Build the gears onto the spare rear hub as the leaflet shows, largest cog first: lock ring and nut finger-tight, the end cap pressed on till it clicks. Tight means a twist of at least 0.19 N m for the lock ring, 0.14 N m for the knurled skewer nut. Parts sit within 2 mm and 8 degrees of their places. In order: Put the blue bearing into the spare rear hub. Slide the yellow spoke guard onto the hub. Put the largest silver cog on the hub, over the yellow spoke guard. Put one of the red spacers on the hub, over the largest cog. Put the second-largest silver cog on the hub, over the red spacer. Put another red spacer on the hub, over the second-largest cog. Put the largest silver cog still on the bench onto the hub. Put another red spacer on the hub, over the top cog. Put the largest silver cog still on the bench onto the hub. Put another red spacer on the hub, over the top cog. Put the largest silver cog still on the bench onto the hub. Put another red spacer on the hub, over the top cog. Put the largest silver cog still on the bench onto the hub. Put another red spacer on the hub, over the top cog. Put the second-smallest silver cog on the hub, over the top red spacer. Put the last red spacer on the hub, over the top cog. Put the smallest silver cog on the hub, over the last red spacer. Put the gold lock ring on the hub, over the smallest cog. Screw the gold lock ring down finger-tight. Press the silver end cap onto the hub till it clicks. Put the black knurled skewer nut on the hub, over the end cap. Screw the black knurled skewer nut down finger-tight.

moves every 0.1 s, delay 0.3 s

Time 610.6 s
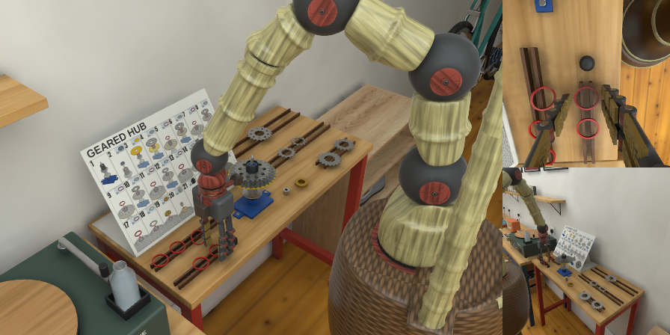C536 R476722462500600500576500435050e531564448

hold
hold
hold
hold
hold
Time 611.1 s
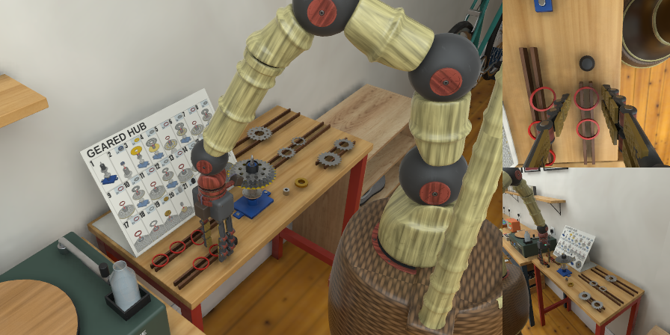C536 R476722462500600500576500435050e531564448

hold
hold
R501497500
R501490500
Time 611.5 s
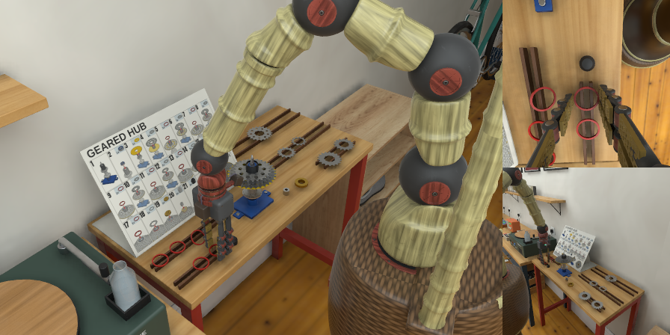C536 R476722462500600500576500435040e531564448

R502481502
R505469508
R509462516
R513460526501500501500
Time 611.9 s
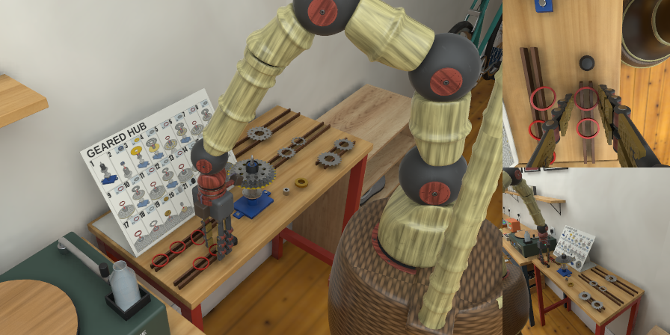C536 R476720462500600500576500435039e532564447

R517462534
R519464538501500500500
R519464539501500500500
R519465539502500500500
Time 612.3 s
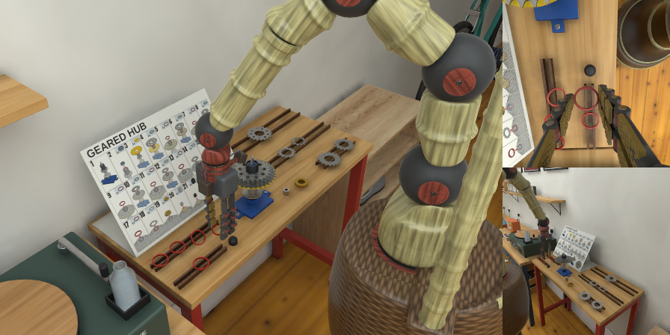C536 R479706468499600501576501435039e543555448

R519465539502500501500
R520466539
R520467540501500500500
R519473538502500500500
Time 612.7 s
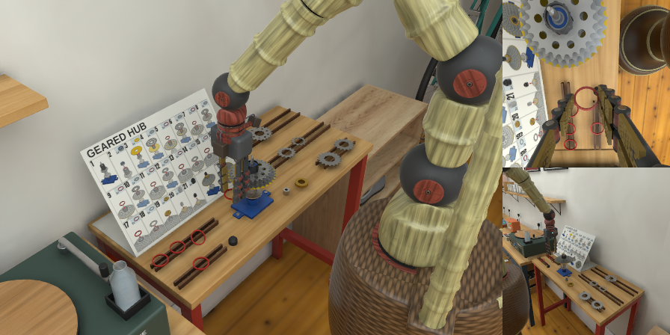C536 R487691484497600502576503435039e556548450

R516479534
R513491526
R509503518501500500500
R505517509
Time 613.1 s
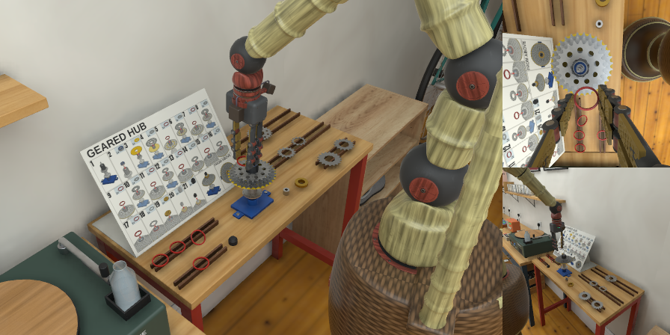C536 R495678501496600503576505436039e565544450

R502524503
R502522500
R501515500
R501507500
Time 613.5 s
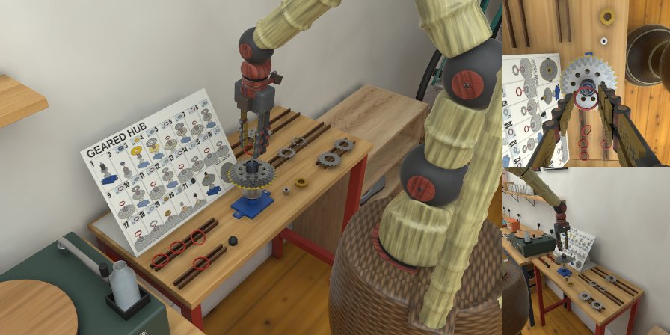C536 R499679509496600504576506436039e565545453

hold
hold
hold
R501501499
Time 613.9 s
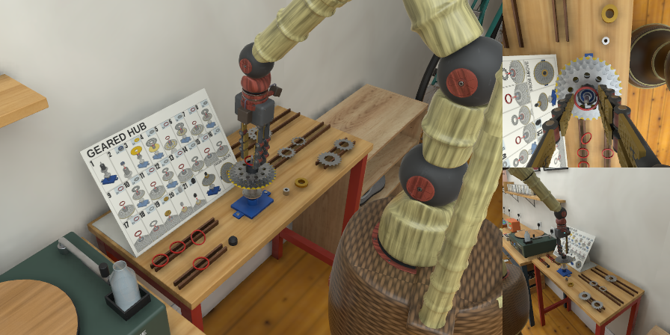C536 R499686509496600504576506436039e561547456

R501503499500500499500
R502503499
R501502500
R501501501
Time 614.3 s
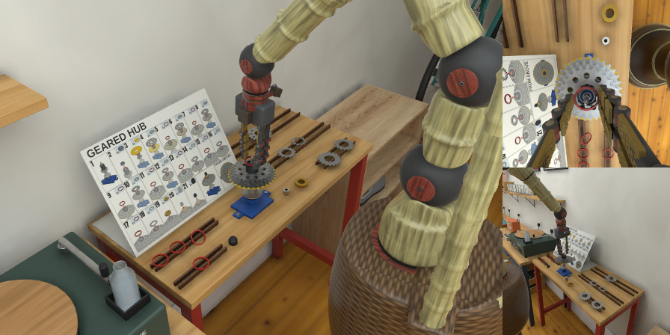C536 R499687509496600504576506436039e561547456

R500499502
R499499501
R499499500
R500500500499500499500
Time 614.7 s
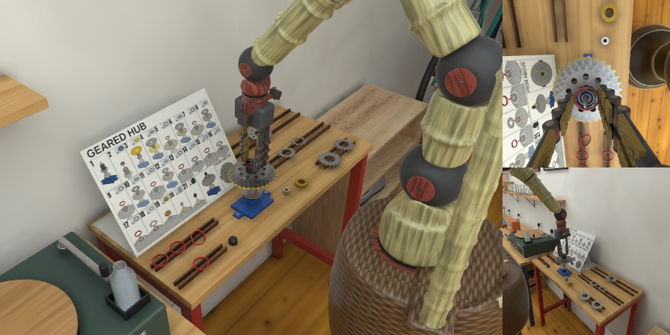C536 R499688509497600504576505436039e560548457

R501500500498500498500
R501500500498500498500
hold
hold
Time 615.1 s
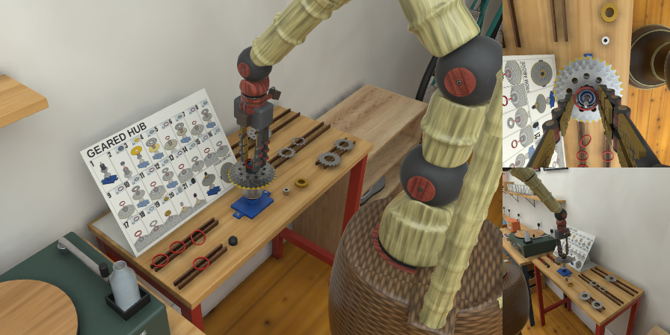C536 R499689509497600504576504436039e559548458

hold
hold
R501505500500500499500
R501510500500500498500
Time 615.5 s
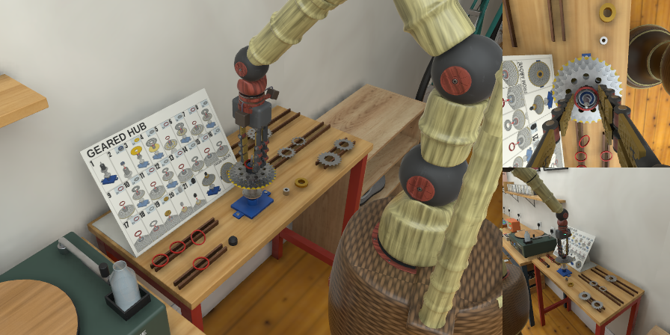C536 R499689509499600502576502436039e558549459

R501510500
R501506500500500500515
R501502500500500500511
hold
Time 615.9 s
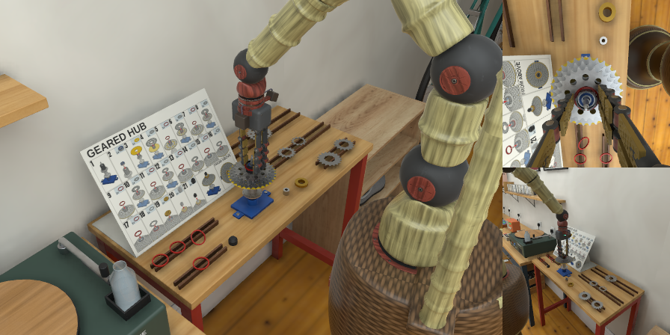C536 R499691509501600502577500436039e556550460

hold
hold
hold
hold
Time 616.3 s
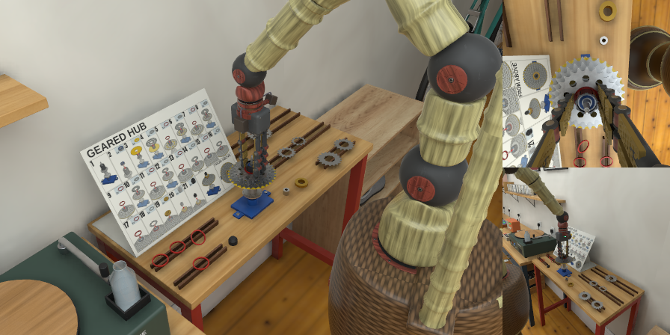C536 R499693509501600501577500436039e555551461

hold
R501497499
R501490499
R501481500
R501469501
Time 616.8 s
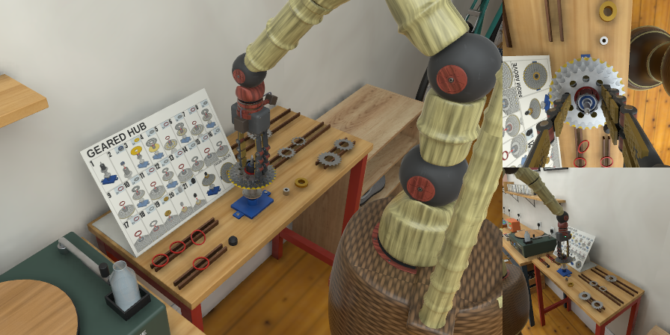C536 R499693509501600502577500436050e555551461

R502463503500500500540
R502471513500500500540
R503487524500499500540
R503503537499498500540
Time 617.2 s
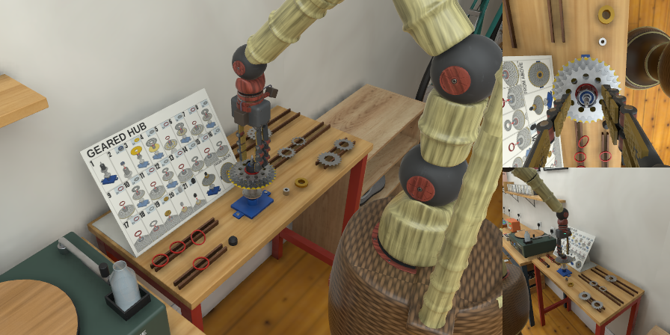C536 R499686510501600502577500436050e559548458

R504514547499497500540
R505519551500497500538
R506518550501498500500
R506517549501498500500
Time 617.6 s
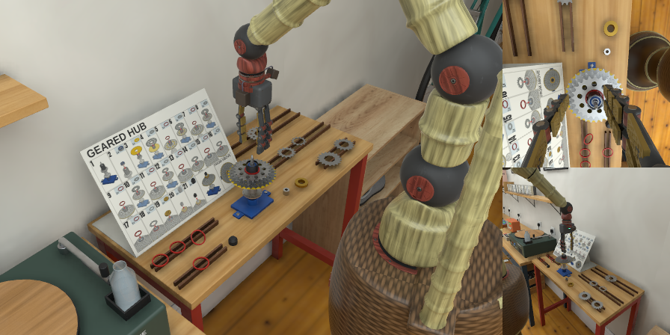C536 R499679519501600501577500437060e559548461

R506518549501497500500
R505519550
R504518550502498501500
R505518549502497501500
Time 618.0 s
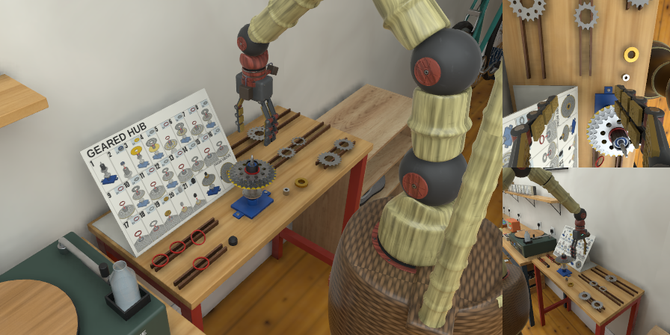C536 R501688541501600500580499440095e553555476

R505518549501497501500
R505517549501498500500
R504517549501498500500
R504518548501497501500
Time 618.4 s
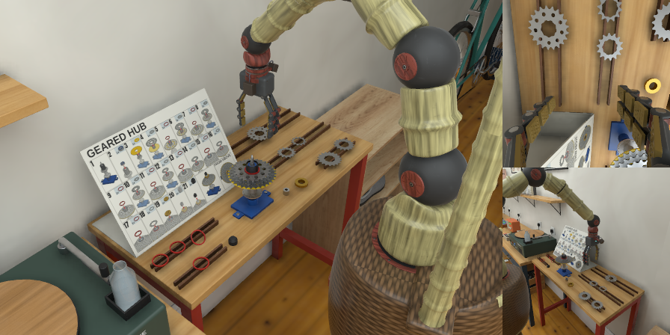C536 R503696563501600500582499443098e549566492

R504519547502497501500
R504522539
R503525527501499500500
R502522514
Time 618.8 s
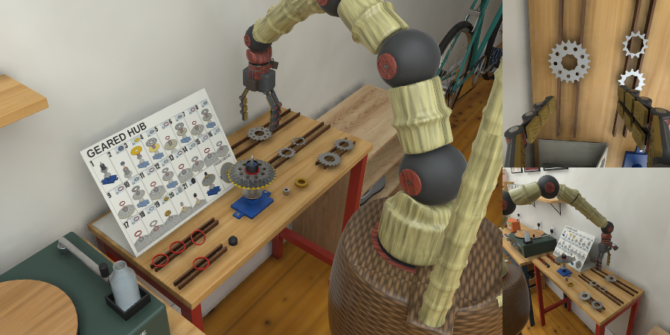C536 R505705585501600499584499446098e547579508

R500515504
R500506499
hold
hold
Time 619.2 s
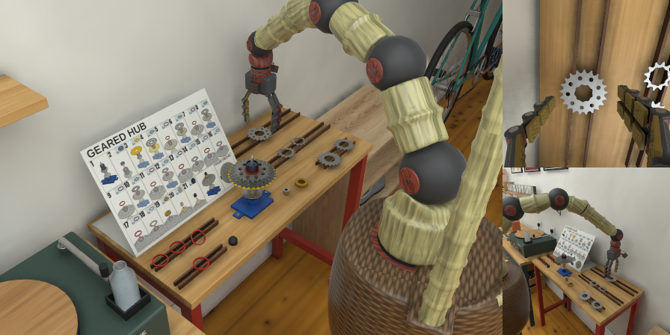C536 R506715598501600499585499448098e546592518

hold
hold
hold
R500497498
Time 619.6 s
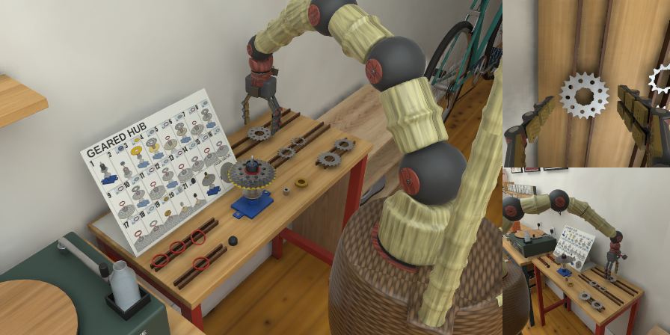C536 R506717598500600500585500448098e546593518

R500497497
hold
hold
R500498499
hold
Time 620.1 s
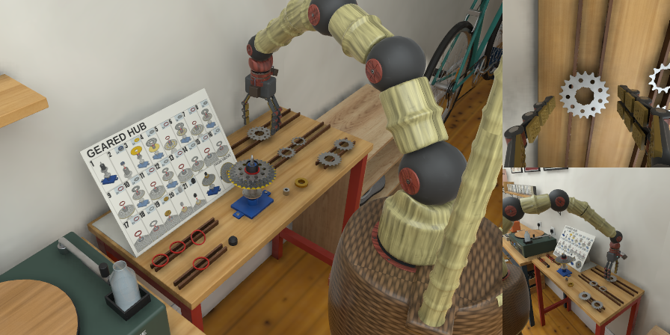C536 R506717598500600500585500448098e546593518

R500501499
R498507499
R498511499
R498511499
R500507499
hold
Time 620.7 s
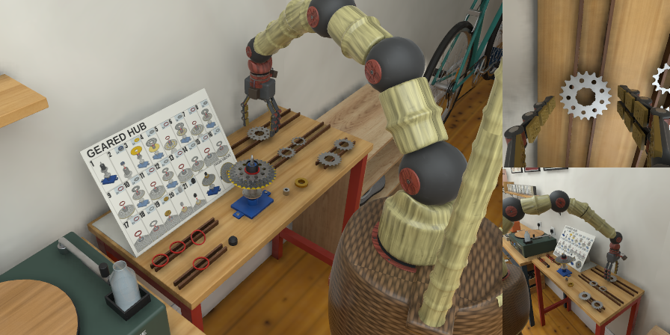C536 R505720598500600500585500448098e545594518

R501498499
hold
R500498499501500500476
R500498499
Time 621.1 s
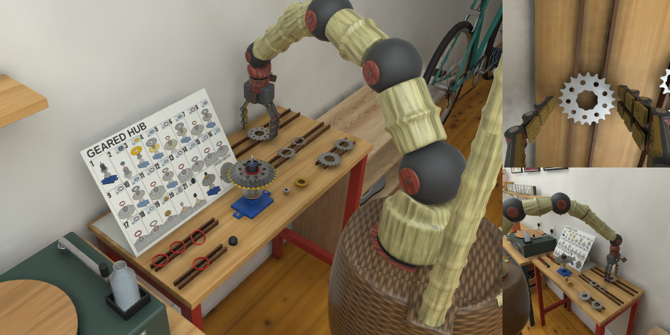C536 R505723598500600500585499448098e544596519

hold
hold
hold
hold
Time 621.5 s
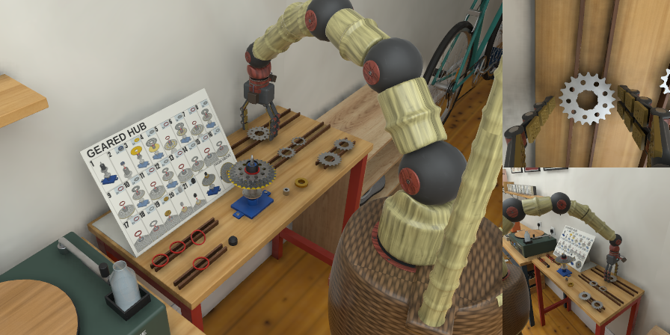C536 R505723598501600501585500448098e544596519

hold
hold
hold
hold
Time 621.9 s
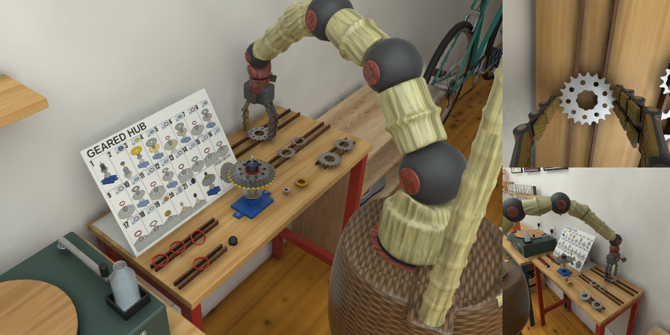C536 R505723598501600501585500448087e544596519

R501497499
R501489499
R500479497
R500468487500501501500
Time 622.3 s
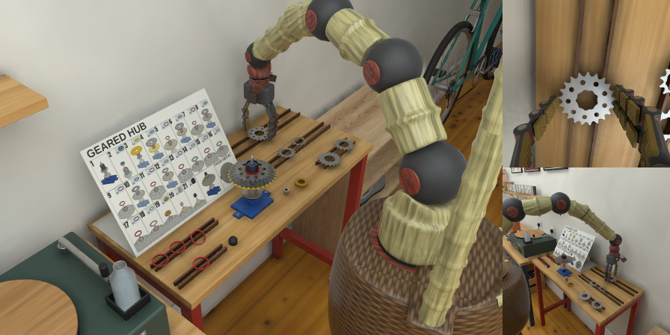C536 R505723598501600501585500448086e544596519

R499464475500503501500
R498465463500504501500
R497470454500505500500
R497474449500505500500
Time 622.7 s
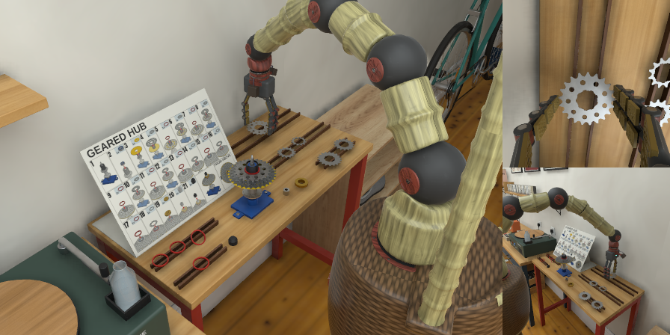C536 R505714595499600501585501447086e546590516

R497474449500505500500
R497474449499506501500
R497474449499506501500
R497473449499505501500
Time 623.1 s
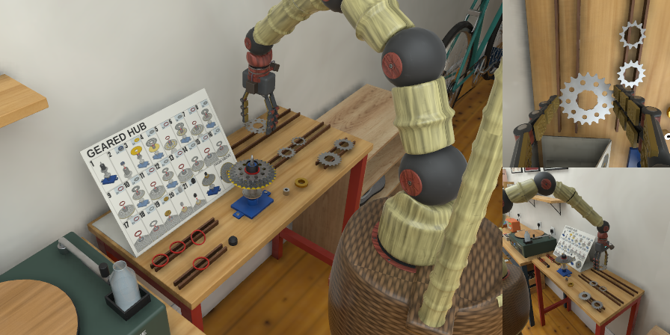C536 R503702576499600503581503441086e548574502

R497473449499505500500
R497474449500505500500
R496474449500505500500
R496475448499505501500
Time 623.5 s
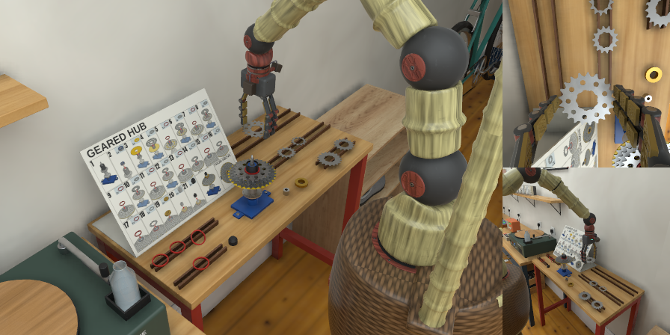C536 R502691554497600504575505434086e552560485

R497477448499505501500
R497481449500505501500e515489466
R497484452500505500500
R498490461499504500500
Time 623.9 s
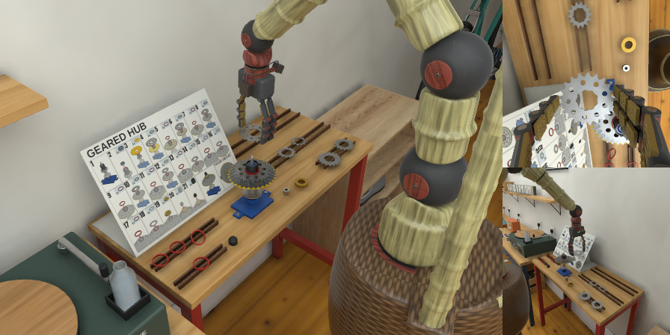C536 R500681533496600505570506429086e558550468

R498494472499503501500
R499502481
R500509487499501500500
R500518493
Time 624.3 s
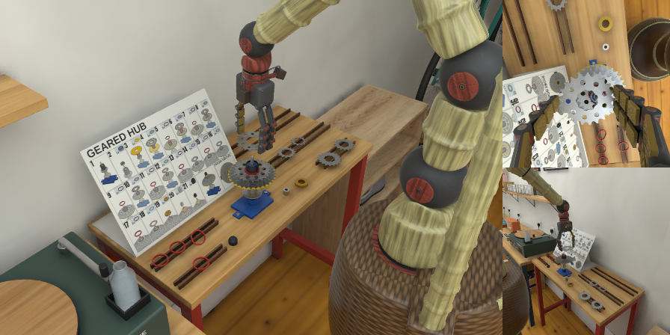C536 R499676514496600507565508424086e565546454

R500524497
R501523499
R502516499
R502506499
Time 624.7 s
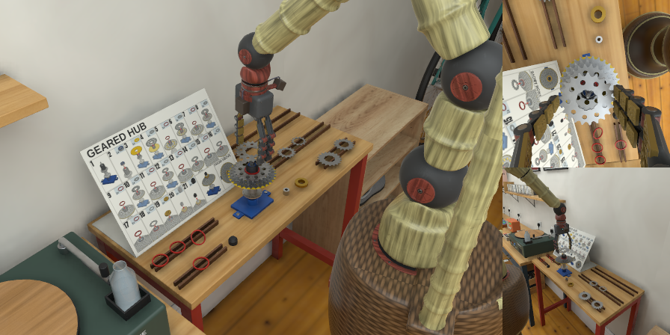C536 R499681509496600506564507423086e565546453

hold
hold
hold
hold
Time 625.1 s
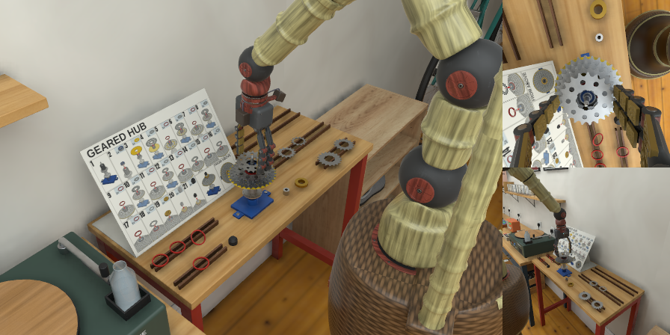C536 R499688509496600506564507423086e561548456

hold
R501499500
R501499501
hold
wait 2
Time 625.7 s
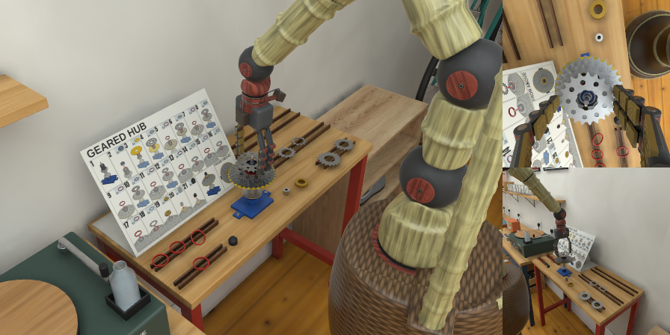C536 R499688509496600506564507423086e561548456

R502501499
R503503499500500499500
R502503499
R501502499
R501500501
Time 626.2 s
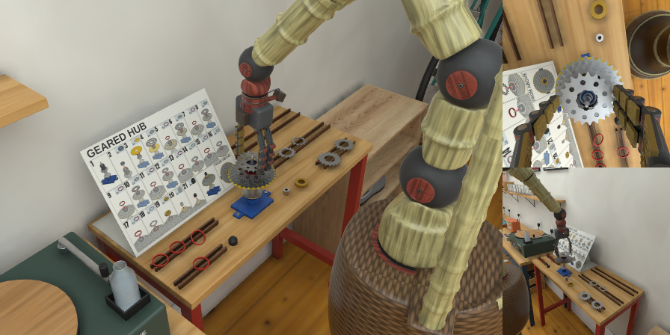C536 R499688509496600506564507423086e561549456

R500500502
R499500502
R498501501500500500500
R499501500498500499500
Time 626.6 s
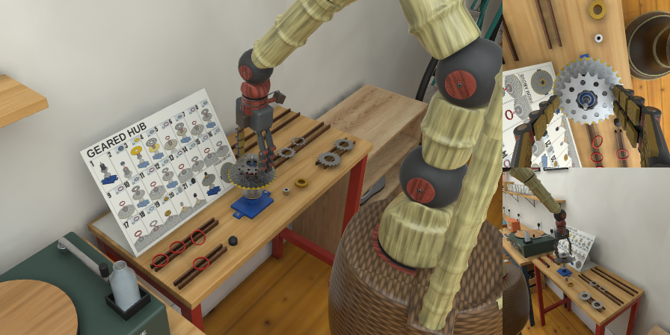C536 R499689509497600505564506423086e560549457

R501502500497500498500
R501499501498500498500
hold
hold
